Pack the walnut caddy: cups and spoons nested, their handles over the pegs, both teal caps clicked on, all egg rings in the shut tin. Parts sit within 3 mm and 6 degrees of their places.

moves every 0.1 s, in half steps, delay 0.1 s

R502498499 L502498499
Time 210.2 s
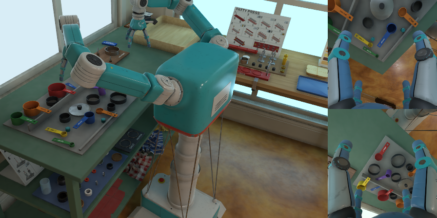C535 R476670639500600500446500416126t500427623i572500623m500572623r428500623e533630682 L417669547501600500553500585126t500573623i573500623m500427623r427500623e448630483

R502492499e493510504 L502492499e494506500
R502476499e483520507 L502476499e485510499
R502460499e477516507 L501460497e479506500
R501452497e478506503 L501450497e480498504
R502448499e480498498 L502448499e482492508
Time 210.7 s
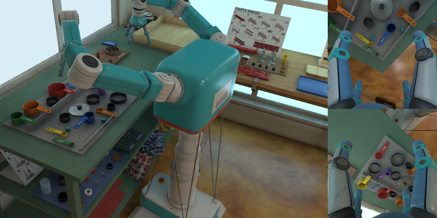C535 R476664639500600500446500416126t500427623i572500623m500572623r428500623e530633683 L417663547501600500553500585126t500573623i573500623m500427623r427500623e445632483

R502452499e482494495 L502450499e483492507
R500462500e484494497 L502460499e485494507
R500478500e487504498 L500478500e487502504
Re489512499 Le490512503
hold
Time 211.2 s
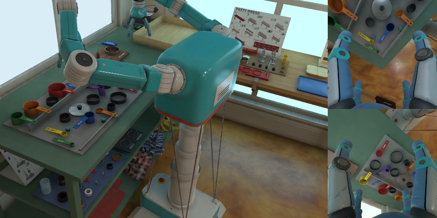C535 R476655639500600500446500416126t500427623i572500623m500572623r428500623e525632683 L417654548501600500553499585126t500573623i573500623m500427623r427500623e441630485

hold
hold
hold
B500500502
B499500508
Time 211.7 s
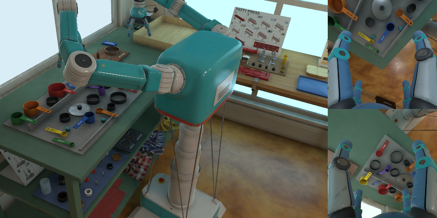C535 R476655639500600500446500416126t500427623i572500623m500572623r428500623e525633683 L417654548501600500553499585126t500573623i573500623m500427623r427500623e440631485

B498500518
B498500528
L504496494501498502500 B497501536
B495502544
R499498498 L501498497 B495504552
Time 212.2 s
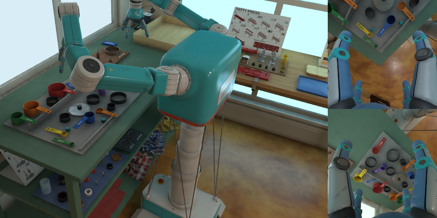C535 R472655632500600500454500411126t500427623i572500623m500572623r428500623e518633681 L421654536501600500545500589126t500573623i573500623m500427623r427500623e448631477

B495505559
B494507566
B493509573
B492511580
R501498497 L501498497 B492513585
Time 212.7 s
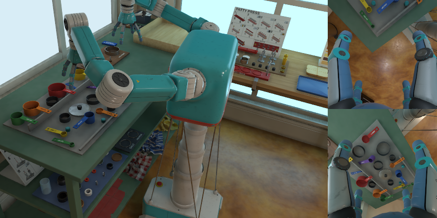C535 R464655614500600500474500403126t500427623i572500623m500572623r428500623e499633671 L436654508500600500524500597126t500573623i573500623m500427623r427500623e473631458

L501498497 B493515590
B493518592
R500496500 B493520591
B494523595
L501496497 B496525597
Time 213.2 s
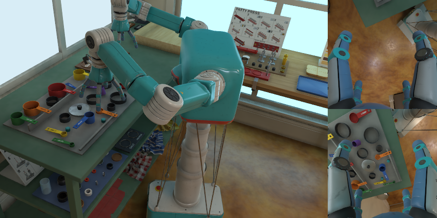C535 R460655588500600500502500400126t500427623i572500623m500572623r428500623e478633653 L462654479500600500497500600126t500573623i573500623m500427623r427500623e511631441

R501500496500498500500 B497527592
B498530582
R499498504 B498532572
L501498502 B499535561
B499537554
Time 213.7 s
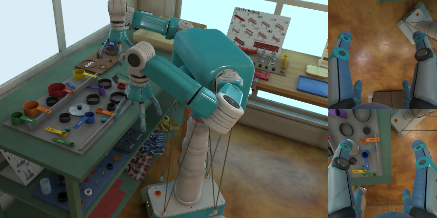C535 R461655561500600500531500405126t500427623i572500623m500572623r428500623e459633628 L494654457500600500468500595126t500573623i573500623m500427623r427500623e554631435

R502498499 B499539544
L499498503 B499541533
B499542527
L500496500 B499544518
R501496502500502500500 B499545509
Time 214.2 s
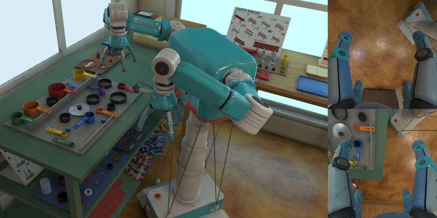C535 R463655547500600500545500411126t500427623i572500623m500572623r428500623e452633612 L511654449500600500455500589126t500573623i573500623m500427623r427500623e576631436

R501496504 B501545509
B503545517
B506547516
B509548521
B512549533
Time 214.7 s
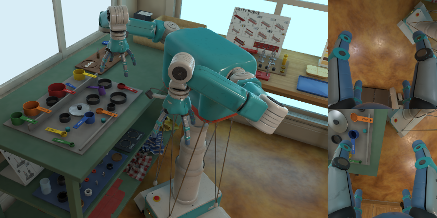C535 R464655536500600500554500416126t500427623i572500623m500572623r428500623e446633601 L523654443500600500445500584126t500573623i573500623m500427623r427500623e587631438

B514550542
R503498497 B515552547
L501500497 B515554549
B516556548
B514558541
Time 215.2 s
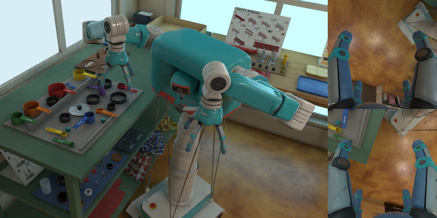C535 R468655509500600500572500431126t500427623i572500623m500572623r428500623e435633569 L547654434500600500426500568126t500573623i573500623m500427623r427500623e610631444

B512560533
B509562521
B506564508
L499496503 B502566494
R502496506
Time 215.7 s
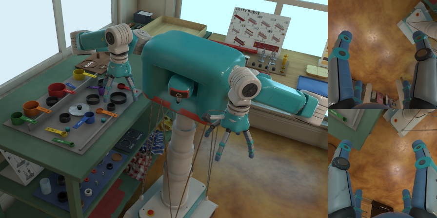C535 R472655490500600500583500444126t500427623i572500623m500572623r428500623e430633542 L562654429500600501416500555126t500573623i573500623m500427623r427500623e625631451

R502496508498500501500
L499496504
hold
R506496498
hold
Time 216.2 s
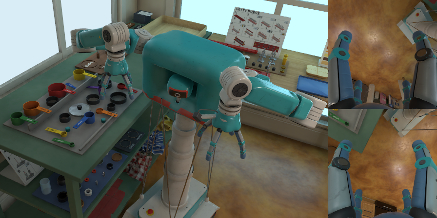C535 R470655493500600500581500441126t500427623i572500623m500572623r428500623e429633546 L558654429500600501418500558126t500573623i573500623m500427623r427500623e620631447

hold
hold
hold
B500500501
R503498501 L507496502
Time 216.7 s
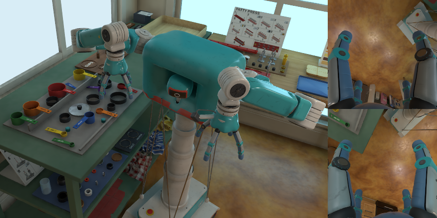C535 R468655495500600499580500439126t500427623i572500623m500572623r428500623e429633547 L555654429500600501420500559126t500573623i573500623m500427623r427500623e619631446

R495502491499496498500 L505500496500498500500
R487508492500492494500 L513500502
R477506507498490492500 L512494511
R455516510496490489500 L496494506
R439526505495488485500e462544531 L488498495
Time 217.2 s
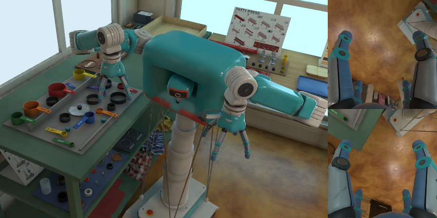C535 R465657493505600499584495446126t500427623i572500623m500572623r428500623e427635546 L559654429500600500418500557126t500573623i573500623m500427623r427500623e622631448

R430534506494484483500e459554536 L492500496
R425538514493482483500e457558548 L501496502500502500500
R416542525489482487500e455558556 L502494506
R401552532487482487500e456562567
R394558536487482487500e460566578
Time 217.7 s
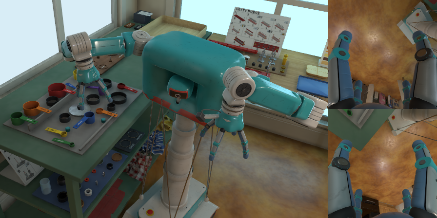C535 R444668496520598494590479461126t500427623i572500623m500572623r428500623e415650558 L558654429500600500419500558126t500573623i573500623m500427623r427500623e621632448

R393564547487480492500e466560583
R390568563484478497500e470558596
R390568575485480500500e478554600
R391570586487480504500e485550604 L501498502
R398566594488478508500e491538604
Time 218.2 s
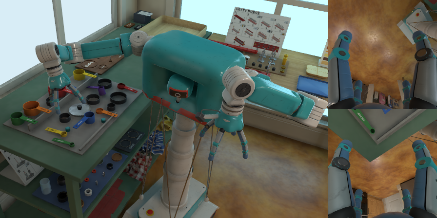C535 R414687512527595486594470481126t500427623i572500623m500572623r428500623e406666582 L558654429500600500418500558126t500573623i573500623m500427623r427500623e621631448

R403560605492476513500e498524610
R410552613493476517500e503516602
R419546614497474518500e509506598
R429538611502474518500e512496589
R438528608504474520500e515494579
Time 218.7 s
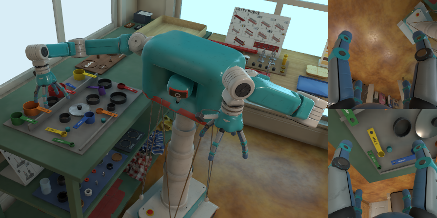C535 R388703541518597485598482505126t500427623i572500623m500572623r428500623e406672611 L558654429500600500418500558126t500573623i573500623m500427623r427500623e621631448

R447518603506474519500e518488574
R455512594507474517500e516480562
R462506584509474514500e515478552
R470502571511478513500e513480542
R477498558510482511500e510482530
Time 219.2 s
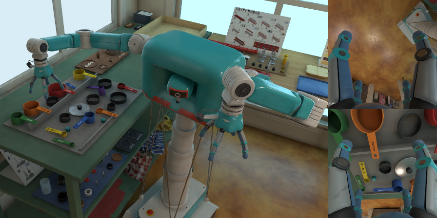C535 R374708567506600494596496528126t500427623i572500623m500572623r428500623e410668629 L558654428500600500418500558126t500573623i573500623m500427623r427500623e621631448

R483496545507484508500e507484523
R490496533506488504500e508492518
R493496519503494503500e502492508
R498496507e501498502
hold
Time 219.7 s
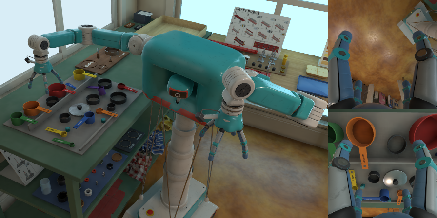C535 R371708577500600500592500538126t500427623i572500623m500572623r428500623e412664635 L558654429500600500418500558126t500573623i573500623m500427623r427500623e621631448

hold
hold
R501498502
hold
R501500508t500507500i494500500m500494500r506500500
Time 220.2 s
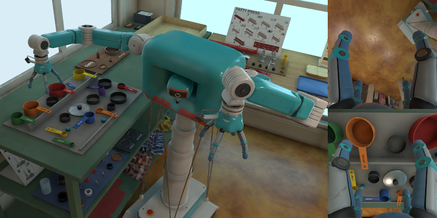C535 R371707577500600500592500538126t500427623i572500623m500572623r428500623e412665635 L557654428500600500418500558126t500573623i573500623m500427623r427500623e621631448

R502506525500506500500t500512500i488500500m500488500r512500500
R500514544500512500500t500511500
R498522566500518500500t500505500i498500500m500498500r502500500
R499528580500524500500t500510502i483500502m500483502r517500502
R499528587500526500500t500499500i497500500m500497500r503500500
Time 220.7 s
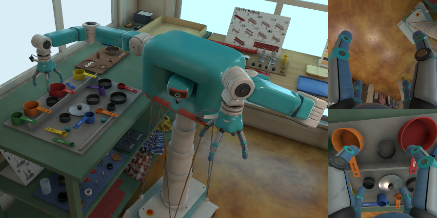C535 R370712588500600500596500528110t500439624i562500624m500562624r438500624e416663643 L557654428500600500419500558126t500573623i573500623m500427623r427500623e621631448

R499528587500524500500t500499499i498500499m500498499r502500499
R499530582502524499500t500498499i502500499m500502499r498500499
R499526574502522499500t500514500i480500499m500480499r520500499
R499518555500516500500t500502500i499500500m500499500r501500500
R499512536500510500500t500498499i505500499m500505499r495500499
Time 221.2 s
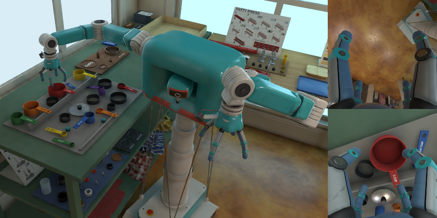C535 R370720610500600500600500506088t500447624i549500624m500549624r451500624e425665655 L557654429500600500419500558126t500573623i573500623m500427623r427500623e621631448

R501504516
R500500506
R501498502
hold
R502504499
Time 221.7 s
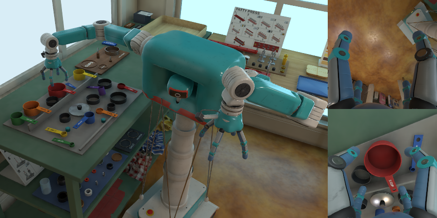C535 R369721614500600500600500503103t500441623i558500623m500558623r442500623e427666657 L557654428500600500419500558126t500573623i573500623m500427623r427500623e621631448

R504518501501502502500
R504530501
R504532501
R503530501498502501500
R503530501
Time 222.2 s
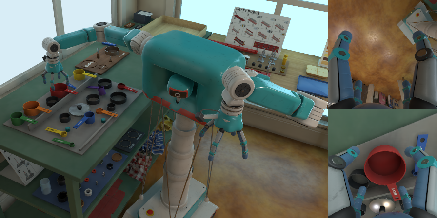C535 R370728613500600500600500502104t500441623i558500623m500558623r442500623e428668658 L557654429500600500419500558126t500573623i573500623m500427623r427500623e621631448

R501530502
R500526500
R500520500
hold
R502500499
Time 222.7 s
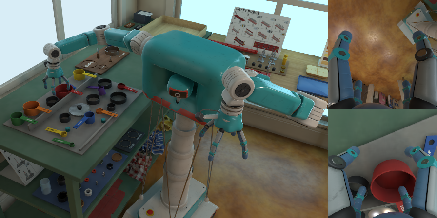C535 R370735613499600500600501502104t500441623i558500623m500558623r442500623e428672657 L557654428500600500419500558126t500573623i573500623m500427623r427500623e621631448

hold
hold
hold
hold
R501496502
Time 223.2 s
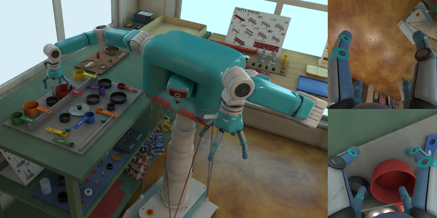C535 R370735613499600499600501502104t500441623i558500623m500558623r442500623e428673657 L557654428500600500419500558126t500573623i573500623m500427623r427500623e621631448

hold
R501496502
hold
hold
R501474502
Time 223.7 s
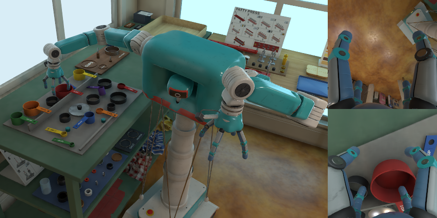C535 R370735613499600499600501502104t500441623i558500623m500558623r442500623e428672657 L557654428500600500419500558126t500573623i573500623m500427623r427500623e621631448

R501452502
R502446499
R502452499
R500470500
hold
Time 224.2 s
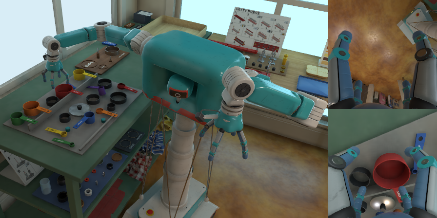C535 R370724613499600499600501502104t500441623i558500623m500558623r442500623e428668658 L557654428500600500419500558126t500573623i573500623m500427623r427500623e621631448

hold
hold
R508498499500492500500
R516498499500484500500
R525498498500476500500
R528498497501470502500
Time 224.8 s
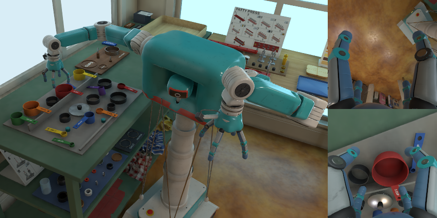C535 R372724613499600500600501508104t500441623i558500623m500558623r442500623e429667659 L557654428500600500419500558126t500573623i573500623m500427623r427500623e621631448

R530500497500466500500
R530498495500468500500
R524498496500476500500
R516498499500484500500
R508498499500492500500
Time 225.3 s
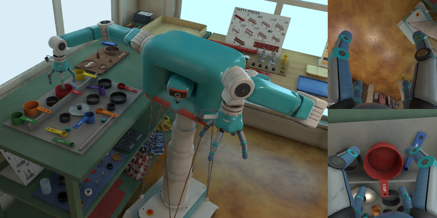C535 R379724612499600500594501535104t500441623i558500623m500558623r442500623e432667662 L557654428500600500419500558126t500573623i573500623m500427623r427500623e621631448

hold
hold
R501506502t500508500i496500500m500496500r504500500
R503512501t500515500i488500500m500488500r512500500
Ri488500500m500488500r512500500
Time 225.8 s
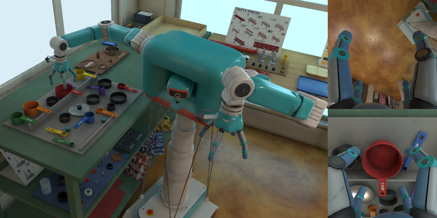C535 R380724612499600500593501538102t500443623i558500623m500558623r442500623e433668663 L557654428500600500419500558126t500573623i573500623m500427623r427500623e621631448

Rt500508500i488500500m500488500r512500500
R500498500i488500500m500488500r512500500
Rt500501500i488500500m500488500r512500500
Rt500503500i490500500m500490500r510500500
Rt500509500i495500500m500495500r505500500
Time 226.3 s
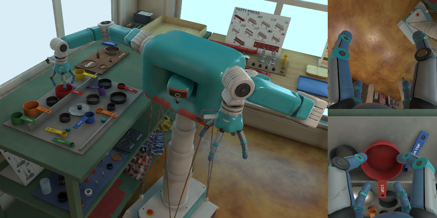C535 R381726612499600500593501538071t500456623i540500623m500540623r460500623e433668663 L557654428500600500419500558126t500573623i573500623m500427623r427500623e621631448

Rt500502500
Rt500506499i491500498m500491498r509500498
Rt500505500i498500500m500498500r502500500
Rt500504499i496500499m500496499r504500499
Rt500502501i503500501m500503501r497500501
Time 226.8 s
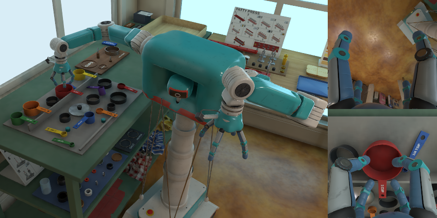C535 R381726612499600500593501538054t500463623i531500622m500531622r469500622e433668663 L557654428500600500419500558126t500573623i573500623m500427623r427500623e621631448

Rt500501501
Rt500501501
Rt500501500
R501500502
R501502502
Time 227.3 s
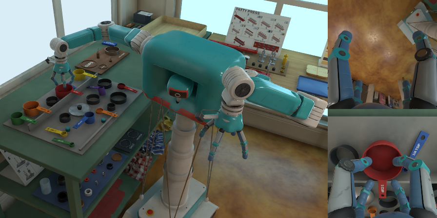C535 R381726612499600500593501538054t500466624i534500623m500534623r466500623e433668663 L557654428500600500419500558126t500573623i573500623m500427623r427500623e621631448

R501512502
R501522502
R501524502
R500522500
R500520500
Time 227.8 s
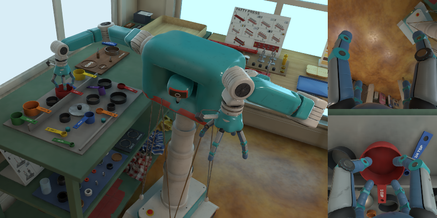C535 R381730612499600500593501538054t500466623i534500623m500534623r466500623e433670663 L557654428500600500419500558126t500573623i573500623m500427623r427500623e621631448

R500514500
hold
R501500502
hold
hold
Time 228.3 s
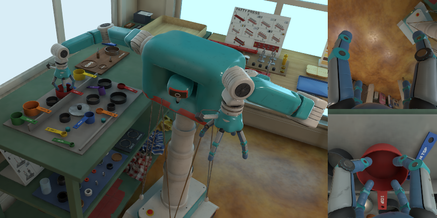C535 R380734612499600500593501538054t500466623i534500623m500534623r466500623e433671662 L557654428500600500419500558126t500573623i573500623m500427623r427500623e621631448

hold
hold
R502498499
hold
hold
